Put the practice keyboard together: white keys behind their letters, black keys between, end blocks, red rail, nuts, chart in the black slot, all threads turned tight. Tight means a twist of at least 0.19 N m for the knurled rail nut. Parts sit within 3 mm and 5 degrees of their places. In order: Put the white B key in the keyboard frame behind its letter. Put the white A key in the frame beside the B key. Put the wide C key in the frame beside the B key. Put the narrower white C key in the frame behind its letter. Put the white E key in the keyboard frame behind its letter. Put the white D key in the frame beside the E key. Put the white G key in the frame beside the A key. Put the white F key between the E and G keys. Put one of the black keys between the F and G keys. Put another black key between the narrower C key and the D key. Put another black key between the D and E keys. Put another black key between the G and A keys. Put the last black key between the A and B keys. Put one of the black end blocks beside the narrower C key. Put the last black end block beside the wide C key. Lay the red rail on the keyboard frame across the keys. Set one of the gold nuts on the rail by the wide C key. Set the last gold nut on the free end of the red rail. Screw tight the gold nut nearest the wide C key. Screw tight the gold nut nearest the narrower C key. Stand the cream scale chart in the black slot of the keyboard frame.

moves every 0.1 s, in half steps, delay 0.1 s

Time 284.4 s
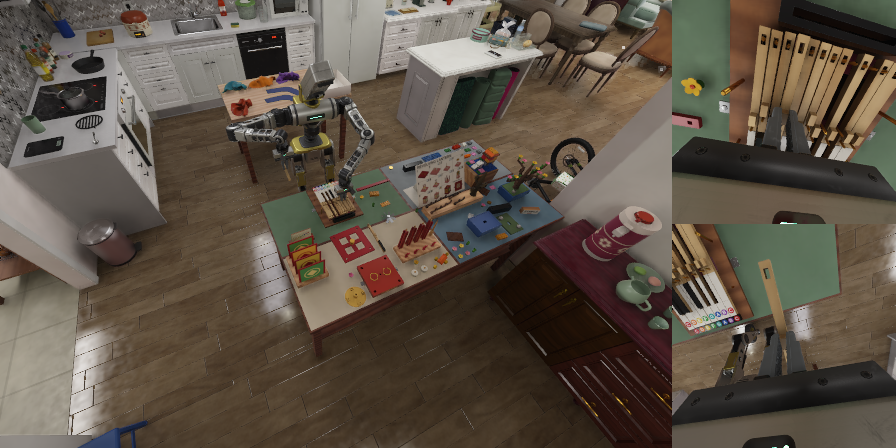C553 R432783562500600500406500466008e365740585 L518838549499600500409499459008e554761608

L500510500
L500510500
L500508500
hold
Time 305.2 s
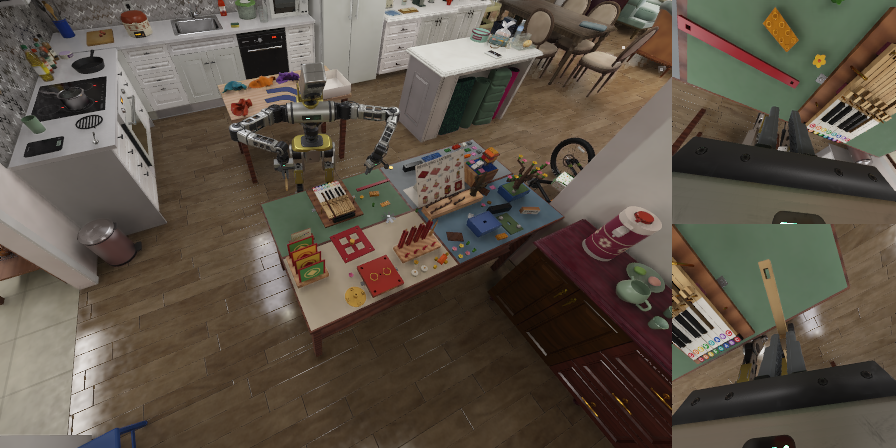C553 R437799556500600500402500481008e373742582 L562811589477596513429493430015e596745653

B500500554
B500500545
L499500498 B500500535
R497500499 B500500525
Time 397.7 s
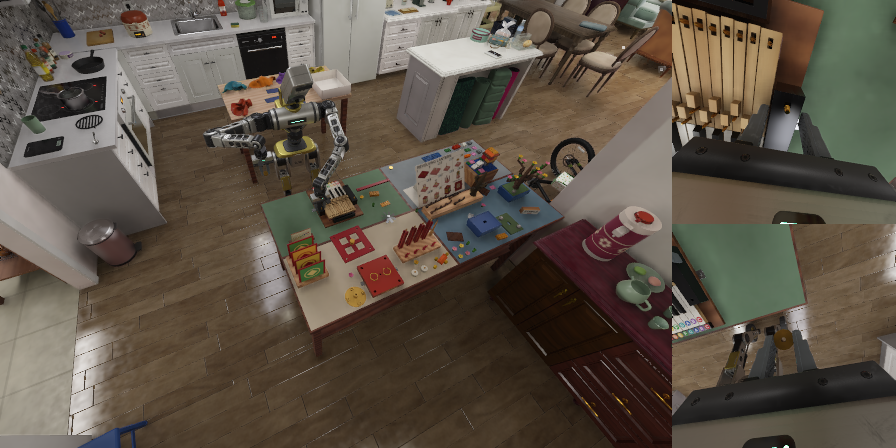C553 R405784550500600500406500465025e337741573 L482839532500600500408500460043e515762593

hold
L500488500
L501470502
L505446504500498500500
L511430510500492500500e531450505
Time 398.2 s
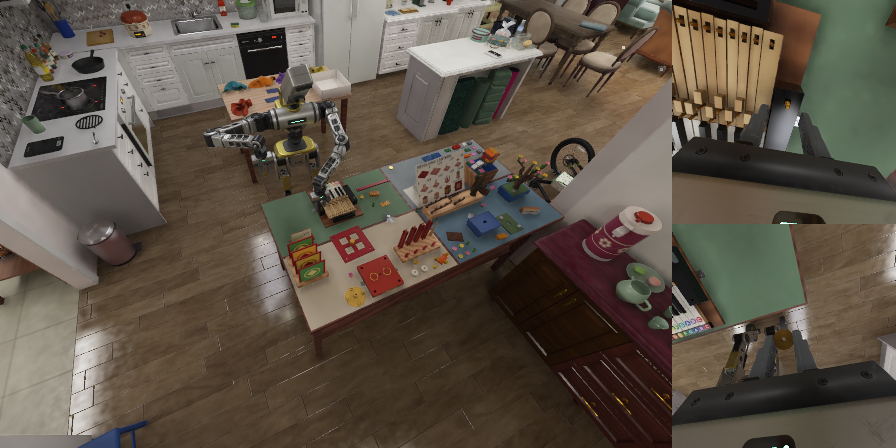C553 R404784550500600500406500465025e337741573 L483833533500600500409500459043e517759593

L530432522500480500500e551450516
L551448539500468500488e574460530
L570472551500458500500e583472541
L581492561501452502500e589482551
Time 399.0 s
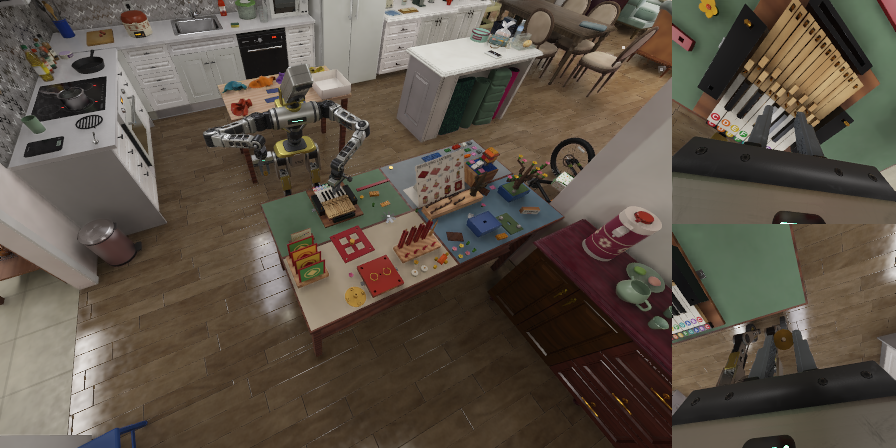C553 R405784550500600500406500465025e337740573 L512822554500600499449499414031e550747614

L585502563503446501500e556492574
L585500563503448501500e551496577
L586498562500448500500e546498580
L586504565500448500500e540498586
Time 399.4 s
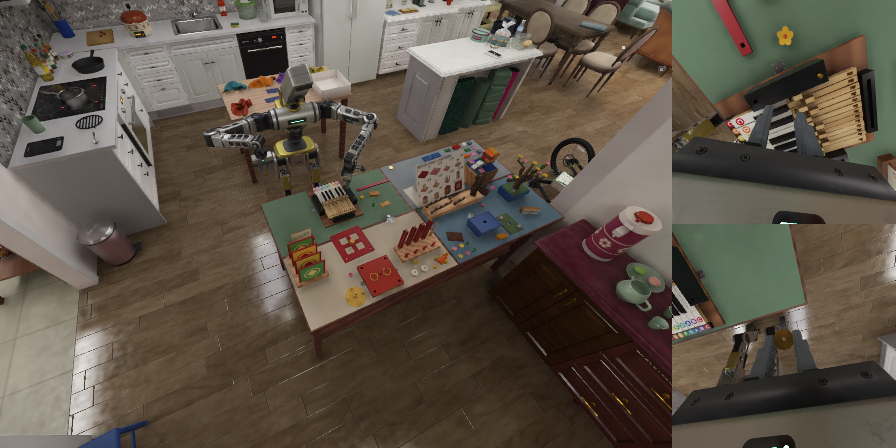C553 R405783550500600500406500465025e337740573 L531822569500600499488499401031e561746631

L586502565500448500500
L582502563502450499500
L579512558502452499500
L571528553500458500500
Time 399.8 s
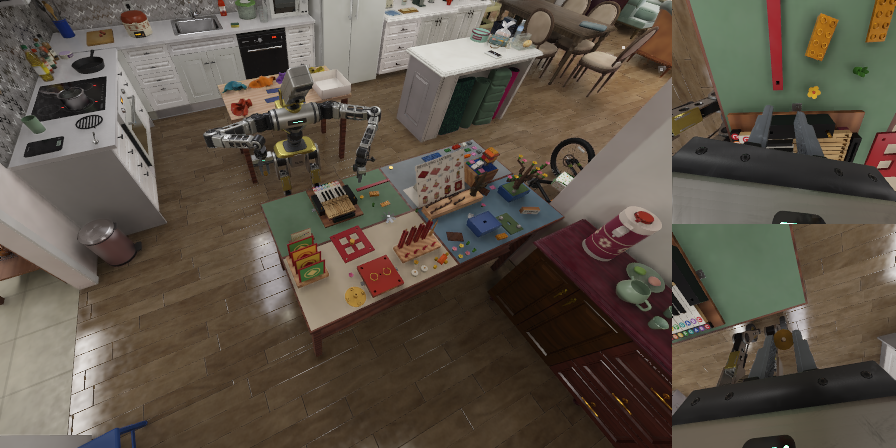C553 R404783550500600500406500465025e337741573 L549823582500600500526500403031e567747649

L550546537500470500500
L528558520500482500500e500510504
L511552507e498508492
L503534501
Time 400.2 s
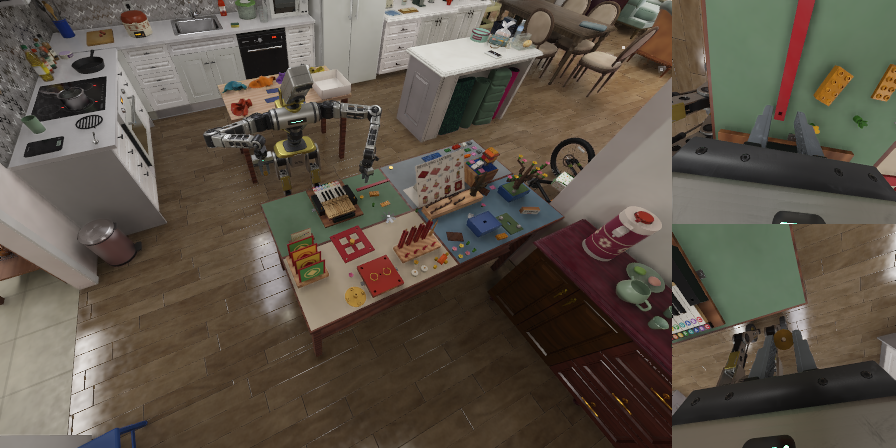C553 R405783550500600500406500465025e337741573 L556834588500600500541500409031e568750653

L500516500
L500504500
hold
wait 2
L507500503
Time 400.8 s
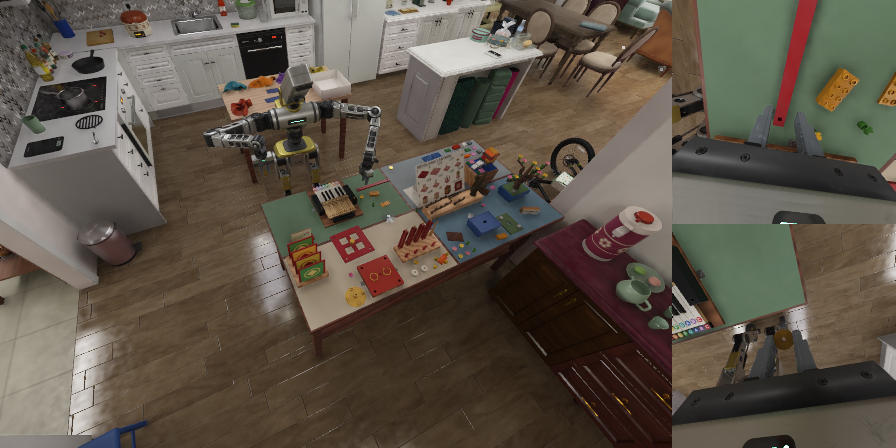C553 R405784550500600500406500465025e337741573 L556836588500600499541500409031e568751653

L515502505
L528504511
L539506518
L548506522500498500500
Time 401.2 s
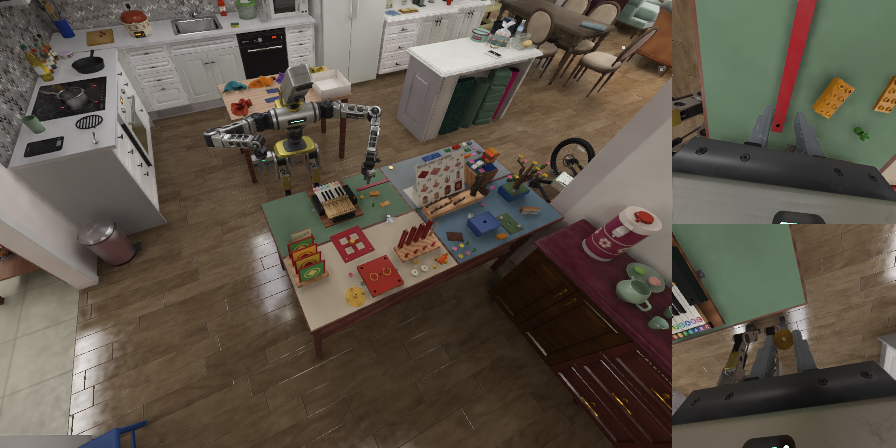C553 R404784550500600500406500465025e337741573 L562837590500600499540499409031e568751656

L551508523
L545514520
L538524517
L525532511
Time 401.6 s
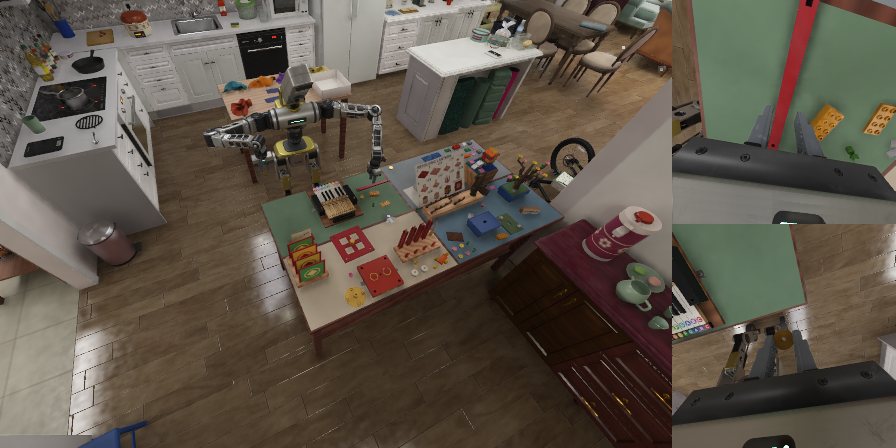C553 R404784550500600500406500465025e337741573 L572840595500600499541499409031e568752659

L512534504
L503536501
L500534500
L500528500
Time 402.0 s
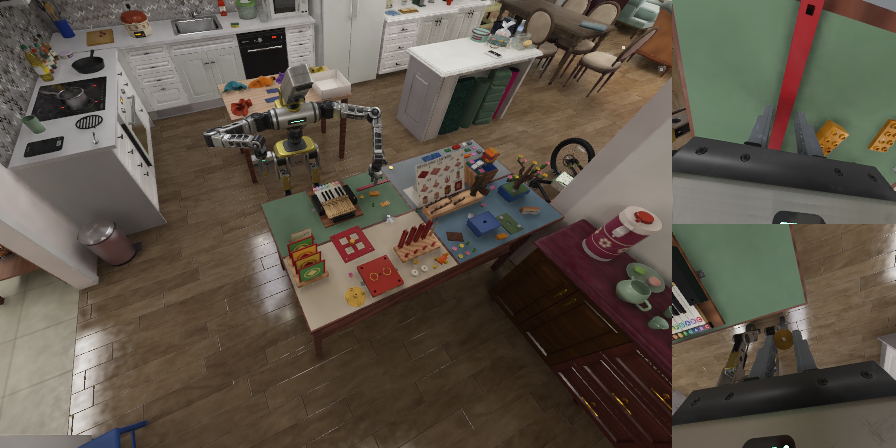C553 R404784550500600500406500465025e337741573 L573848595500600499541500409031e568755657

L500518500
L500508500
hold
hold
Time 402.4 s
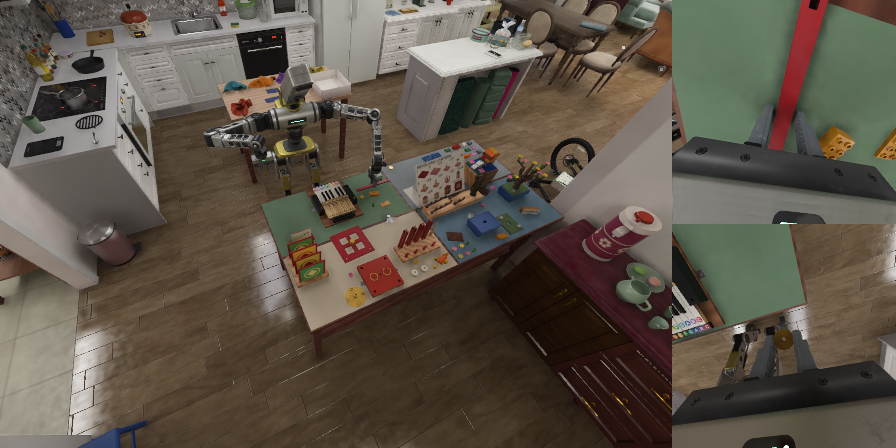C553 R404784550500600500406500465025e337741573 L573850595500600499541499409031e568756656

L500500500500500500469
hold
hold
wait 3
L500488500
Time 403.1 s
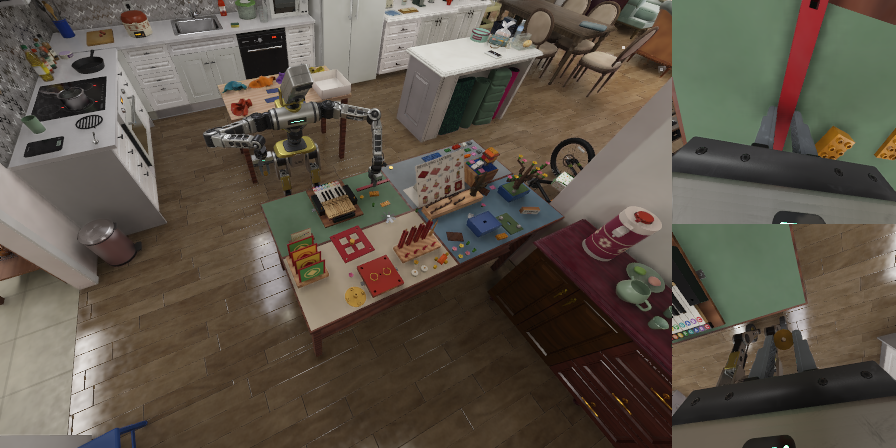C553 R405784550500600500406500465025e337741573 L573850595500600499541499409020e568756656

L500472500
L500444500e504476514
L499422498
L495410496500506500500
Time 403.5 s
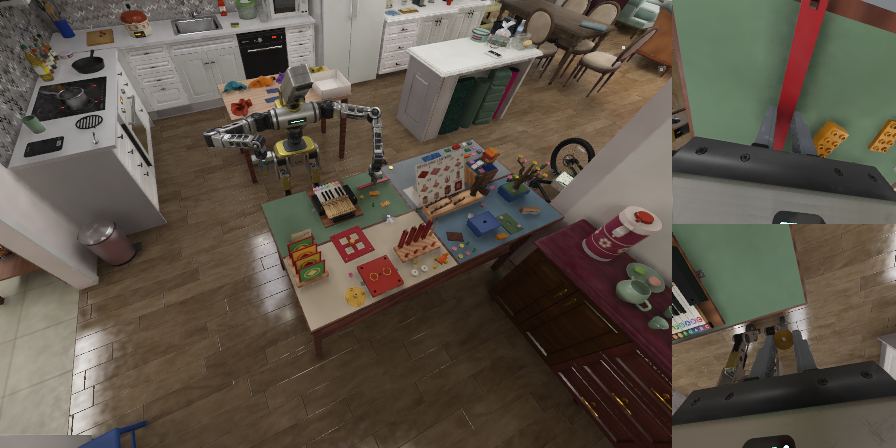C553 R405783550500600500406500465025e337741573 L573842595500600499541499409020e568751660

L490412492503516501500
L477428481503534501500
L463450469500552500500
L455472460500564500500
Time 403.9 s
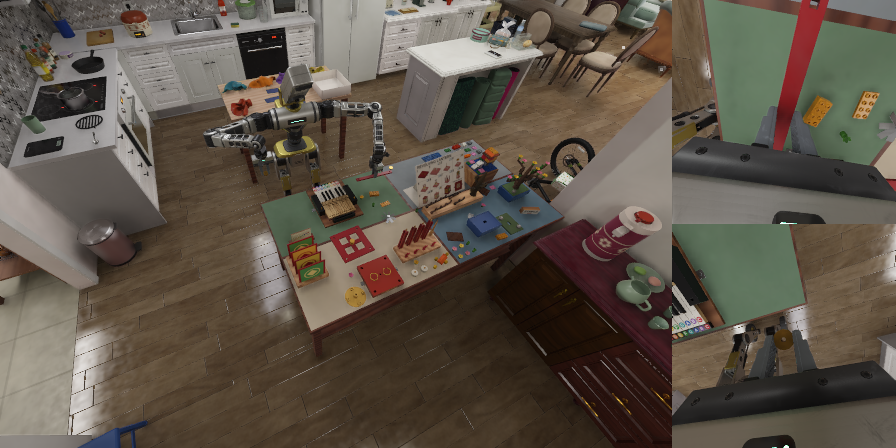C553 R405784550500600500406500465025e337741573 L570824592500600500523500403020e568748661

L453488456500568500500e496490454
L450496455500570500500
L450498455500570500500
L451500457500570500500
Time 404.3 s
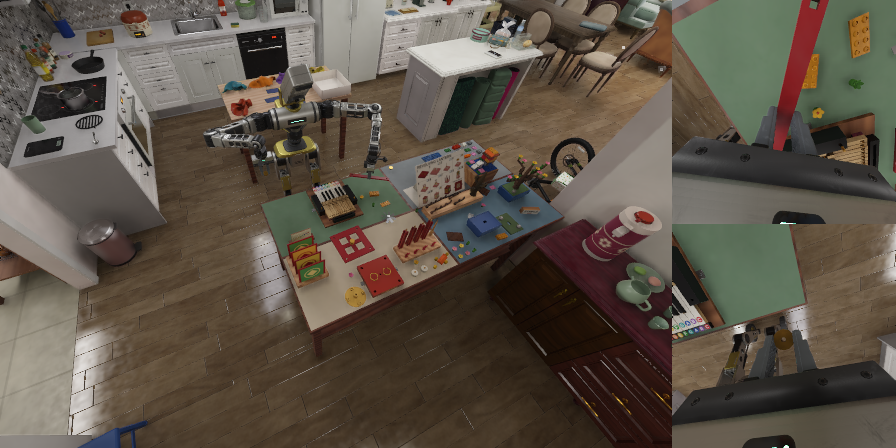C553 R405784550500600500406500465025e337741573 L559822583500600500472500404020e567747651

L451500457500570500500
L451500457500570500500e486494450
L451500457500570500500
L453498456500570500500
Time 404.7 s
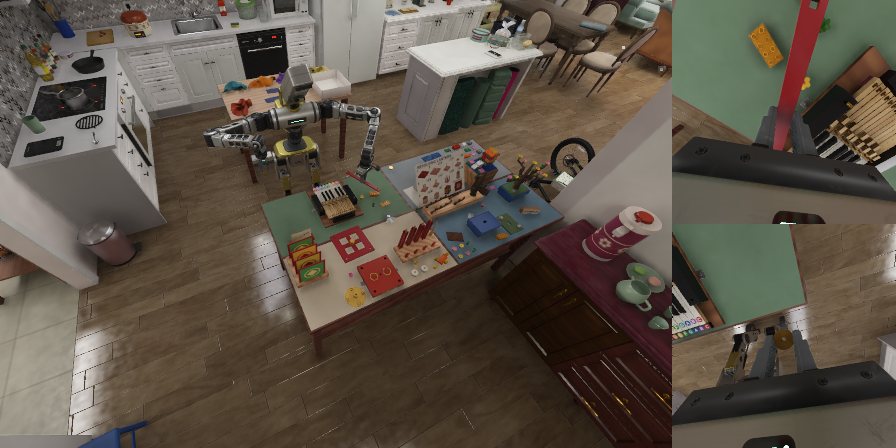C553 R404784550500600500406500465025e337741573 L548822573500600500427500432020e564746639

L451498457500570500500
L451498457500570500500
L451500457500572500500e475496450
L451500457500570500500
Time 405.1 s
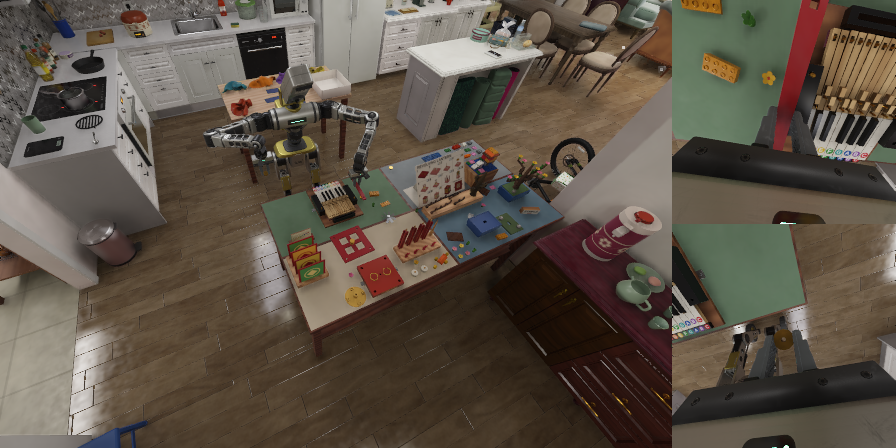C553 R405784550500600500406500465025e337741573 L537821564500600500402500479020e559746628

L452498454499570498500
L451500457500570500500
L451500457500570500500
L451498457500570500500
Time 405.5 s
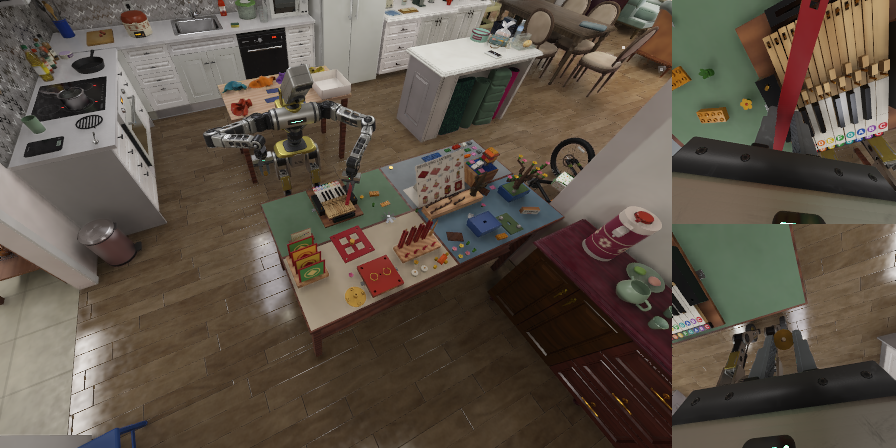C553 R404784550500600500406500465025e337741573 L527822554500600500405500532020e552748617

L451498457500572500500e461504454
L451504457500572500500e455504457
L454508458498568501500e458506457
L462520464500558500500
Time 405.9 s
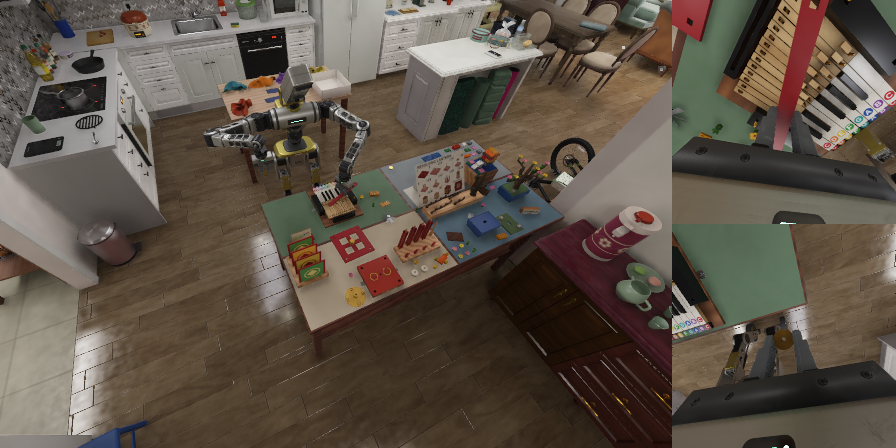C553 R405784550500600500406500465025e337741573 L516822545500600500436500576020e543749607

L469528472499544498500
L482532485499526498500
L494528494
L500518500
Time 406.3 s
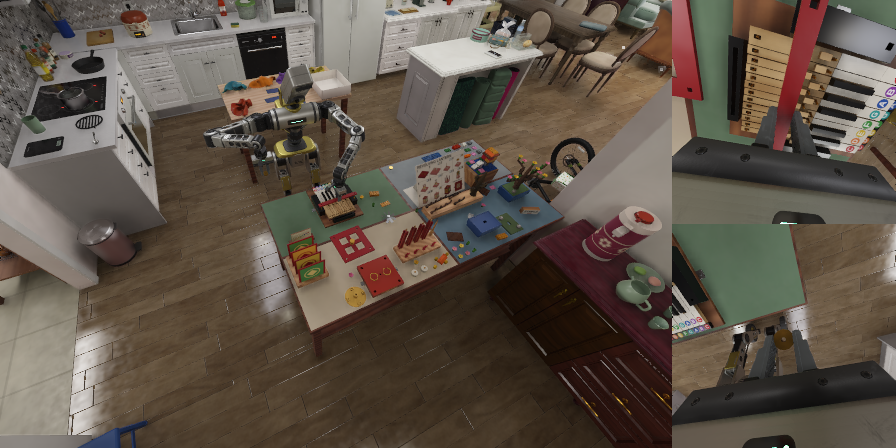C553 R404784550500600500406500465025e337741573 L510828540501600500459500591020e538754603

L500504500498500501500
hold
hold
L502500499
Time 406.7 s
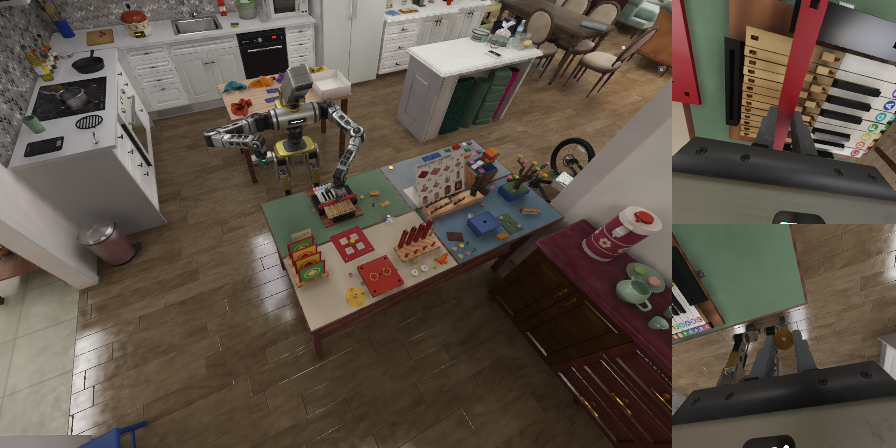C553 R405784550500600500406500465025e337741573 L510829540500600499459501591020e538754604

hold
hold
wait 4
L500502500
L500504500503500501500
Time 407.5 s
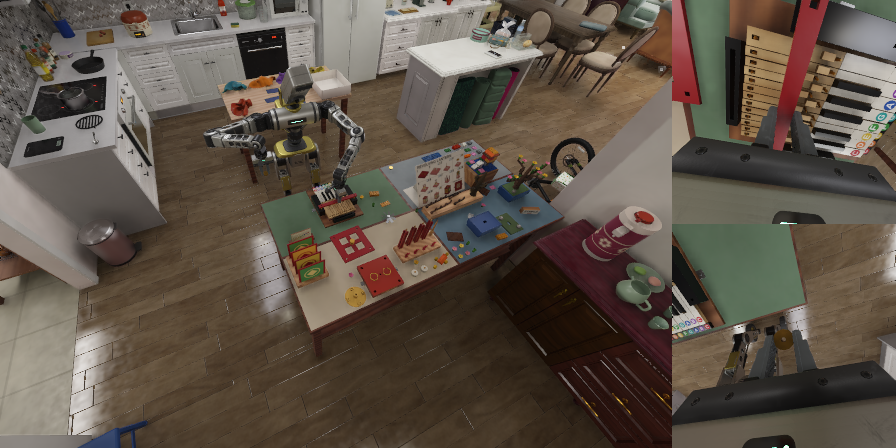C553 R405784550500600500406500465025e337741573 L510829539500600499459501591020e538754603

L502508499
L500508500500500500500
L500510500
L500510500
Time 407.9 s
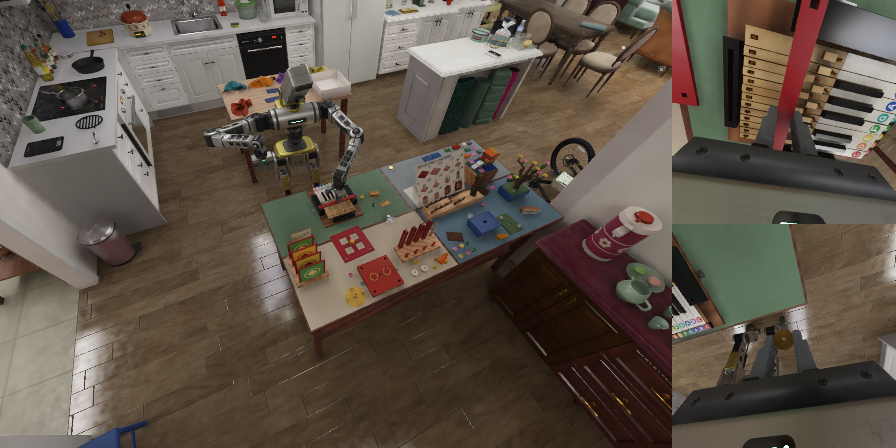C553 R405784550500600500406500465025e337741573 L510831539500600500459500591020e537755603

L500510500
L500510500
L500508500
L500508500
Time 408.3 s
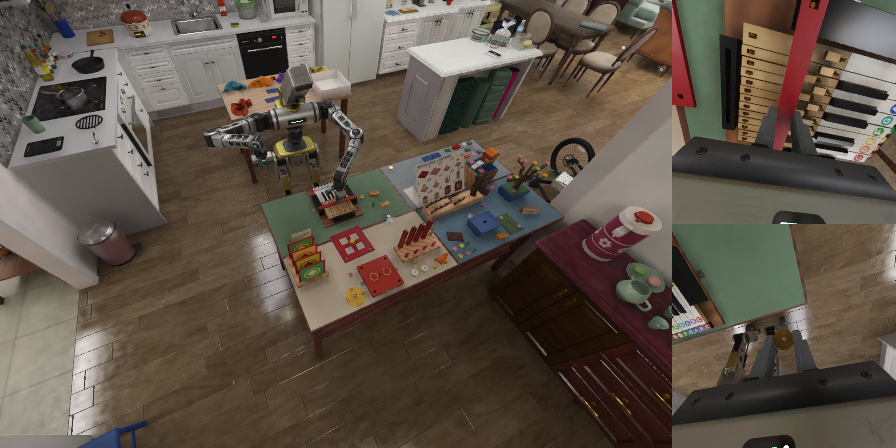C553 R405784550500600500406500465025e337741573 L510833539500600500459500591020e537756603

L500510500
L500510500
L500510500
L500514500
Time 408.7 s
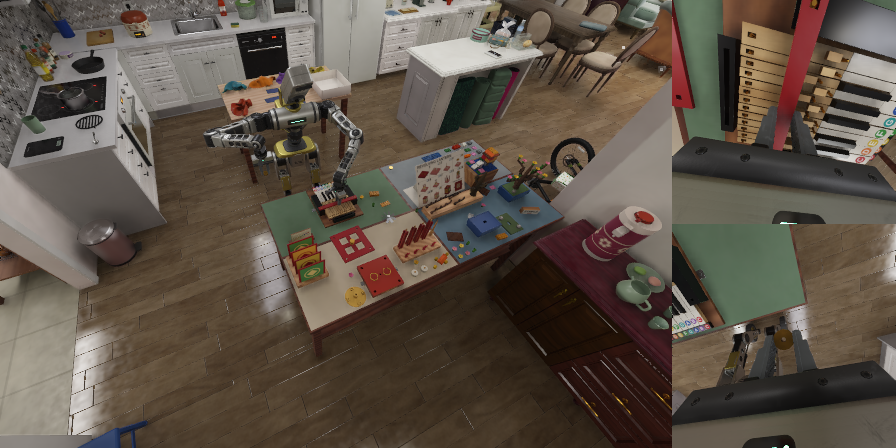C553 R404783550500600500406500465025e337741573 L510834539500600500459500591020e537757603

L502500499
hold
hold
L498500501
hold
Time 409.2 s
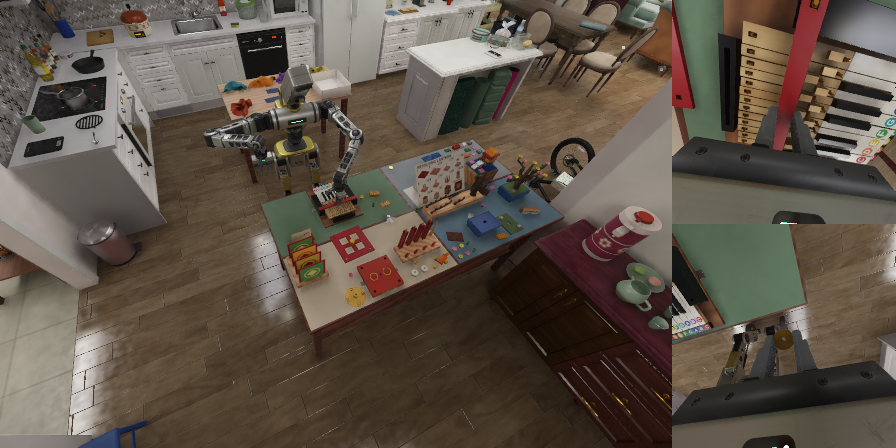C553 R404784550500600500406500465025e337741573 L511834539500600500459500591020e537757603

hold
hold
L500498500
L500494500
L500496500
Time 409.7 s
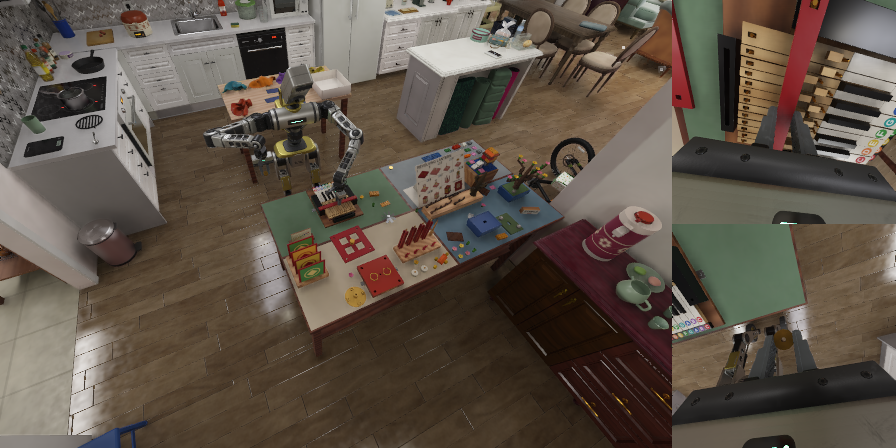C553 R405784550500600500406500465025e337741573 L510834539500600500459500591020e537757603

L498502501
L498508501
L500510500
L500512500
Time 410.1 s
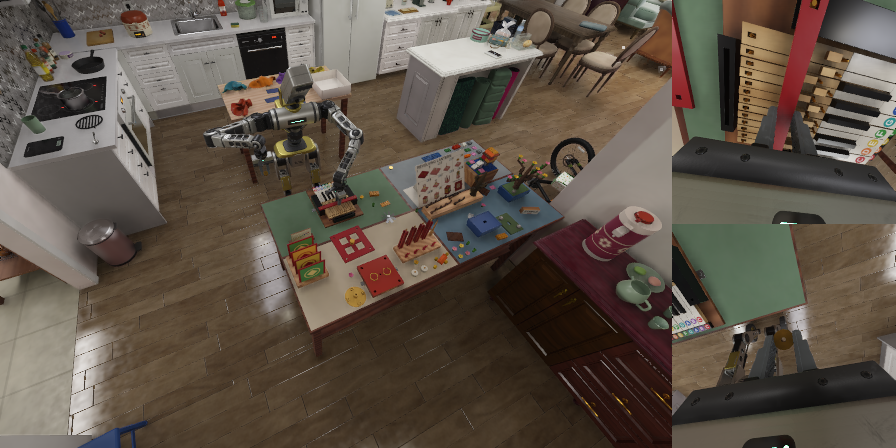C553 R404783550500600500406500465025e337741573 L510834539500600500459500591020e537757603

L500500500
hold
hold
hold
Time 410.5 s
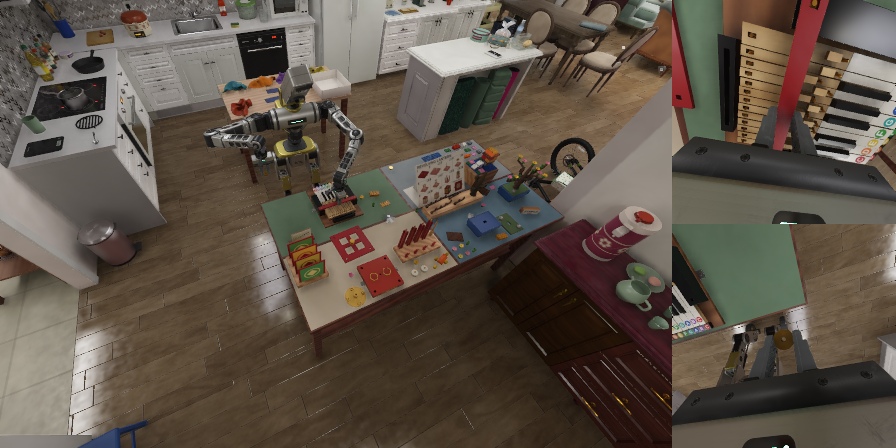C553 R404784550500600500406500465025e337741573 L510834539500600500459500591020e537757603

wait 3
L500498500
L500496500500498500500
L500498500
L500504500
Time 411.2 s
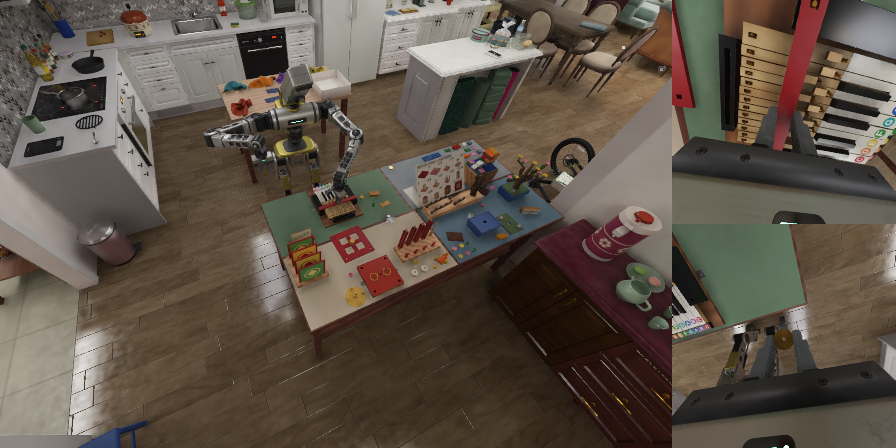C553 R405784550500600500406500465025e337741573 L510834539500600500459500591020e537757603

L500508500
L500510500
L500512500
L500500500
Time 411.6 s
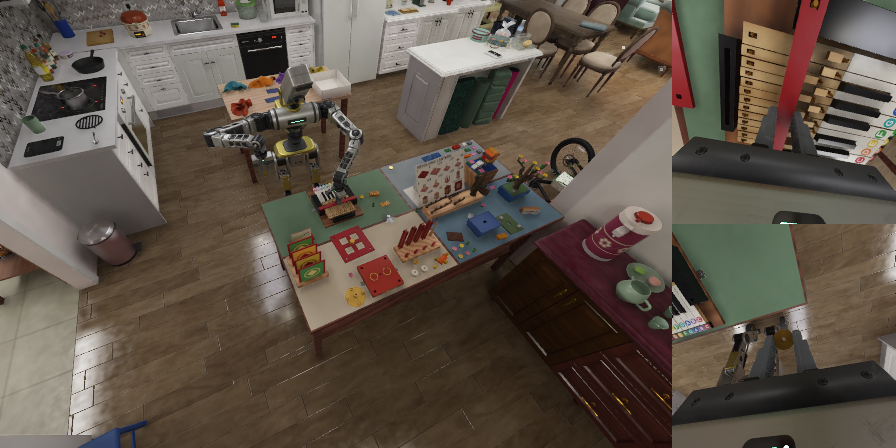C553 R404783550500600500406500465025e337741573 L510834539500600500459500591020e537757603

hold
hold
hold
hold
hold
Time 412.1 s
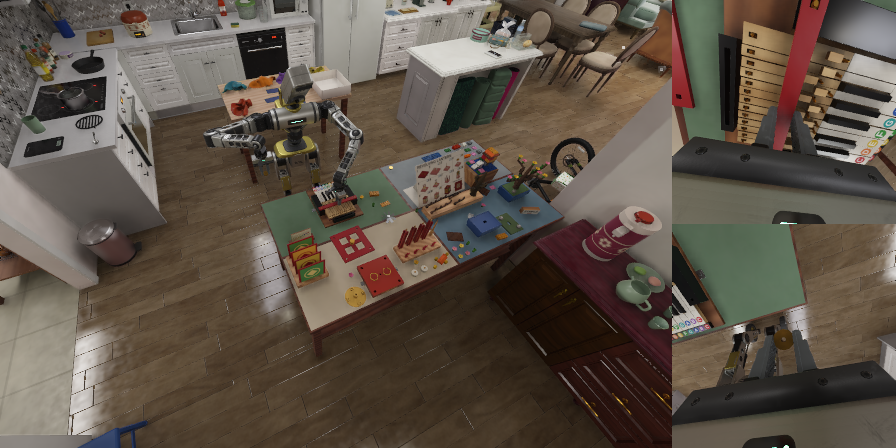C553 R405784550500600500406500465025e337741573 L510834539500600500459500591020e537757603

hold
L501498502
L501496502
L503500501
L501504502
L500508500
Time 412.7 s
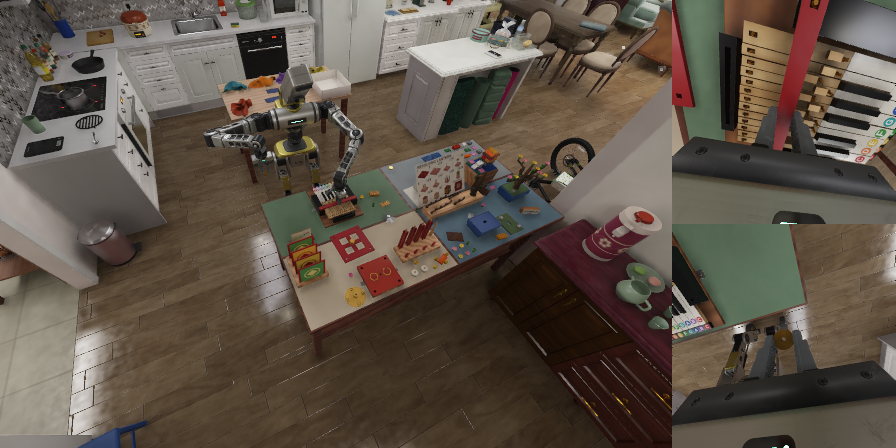C553 R405784550500600500406500465025e337741573 L511834539500600500459500591020e537757603

L498510501
L500512500498500501500
L500512500
L500500500500500500500
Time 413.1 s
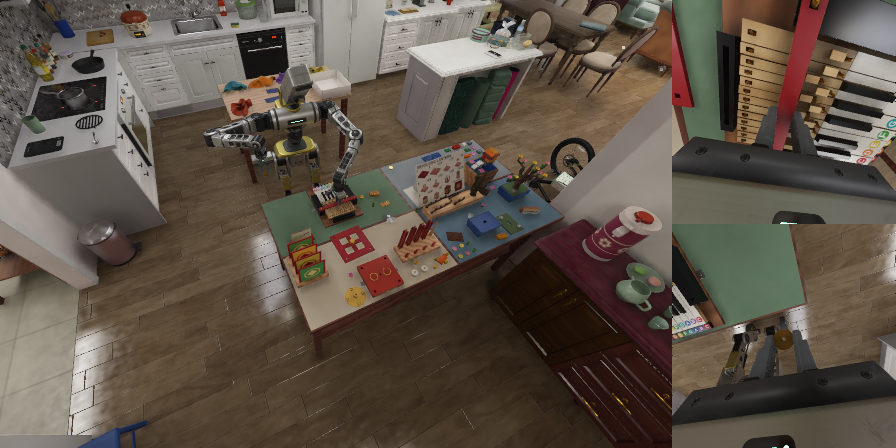C553 R404783550500600500406500465025e337741573 L511835539502600500459501591020e537758603

hold
hold
hold
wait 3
L500498500
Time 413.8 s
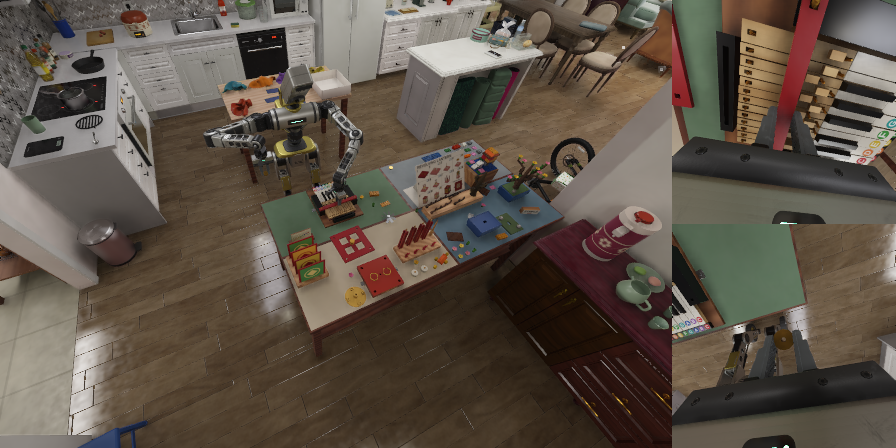C553 R404784550500600500406500465025e337741573 L511835539502600500459500591020e537758603

L499496498499500503500
hold
L500504500
L498508501
L498508501
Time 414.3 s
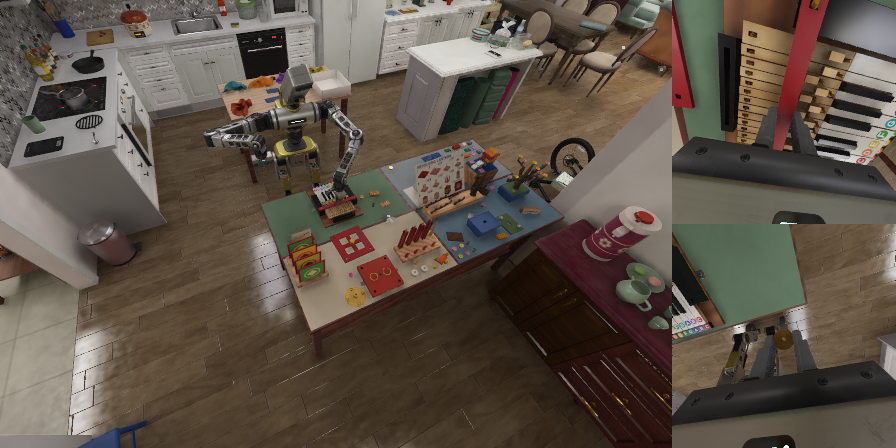C553 R405784550500600500406500465025e337741573 L511835539500600500459500591020e537758603

L500506500
L500504500
hold
hold
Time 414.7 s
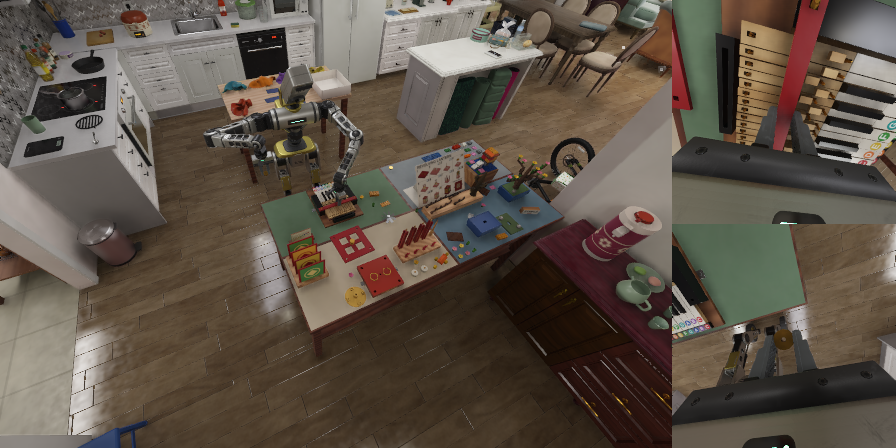C553 R405784550500600500406500465025e337741573 L510836539499600500459500591020e537759603

L500502500502500499510
L500502500502500499507
hold
hold
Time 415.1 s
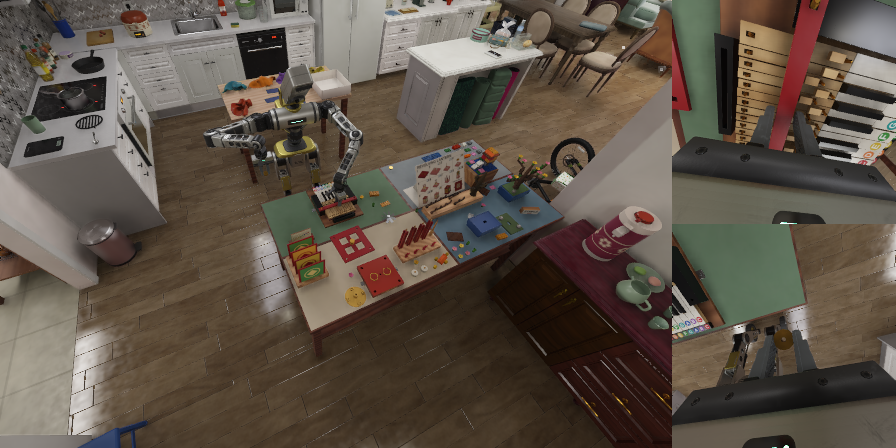C553 R404784550500600500406500465025e337741573 L510836539500600500459500591027e537759603

hold
hold
L500486500
L501470502500498500500
L510452508500492500500
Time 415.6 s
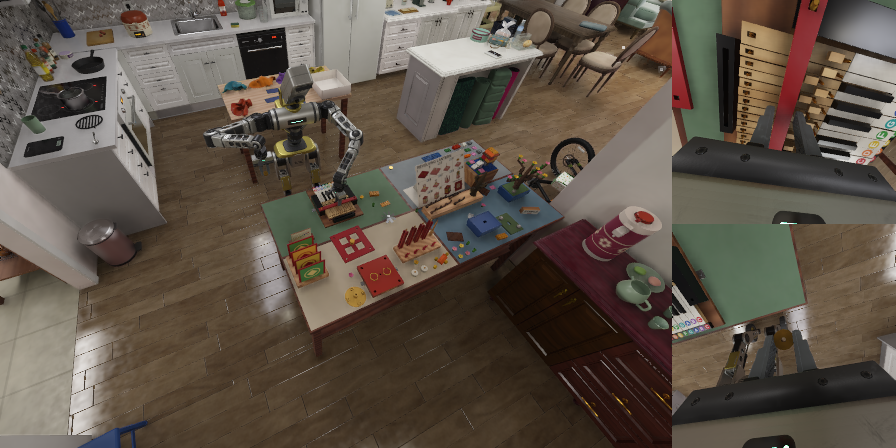C553 R404784550500600500406500465025e337741573 L511833539500600500458500591027e537757603

L519440519500484500500
L537450538500470500500
L556470558500454500509e563470558
L571490572500444500500e567478569
